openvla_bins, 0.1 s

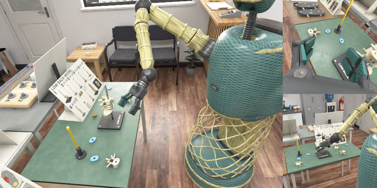R -82 81 1028, -55 83 -5, -66 -41 63, 85. Base. Camera 860, -8 -80 -60

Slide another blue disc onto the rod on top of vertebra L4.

119 143 121 128 136 135 193 128 128 128
